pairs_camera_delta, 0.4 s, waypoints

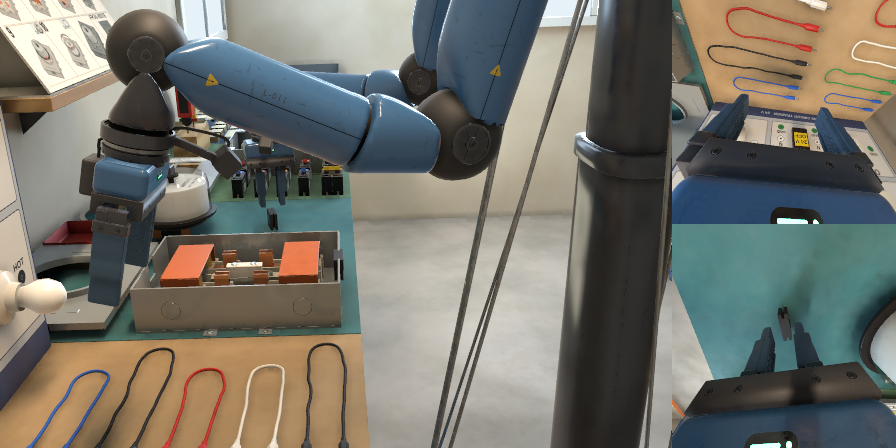R -131 -51 1349, 3 94 34, -97 12 -22, 29. L -220 49 677, -21 93 29, 1 30 -95, 94. Base. Camera 475, -3 -94 -35

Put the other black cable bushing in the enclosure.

R: position x=-1 y=+28 z=+9 rotation rx=+0.2 ry=-1.0 rz=-0.3 | L: position x=+0 y=+0 z=+0 | base forward=+0 left=+0 turn_left=+0.0
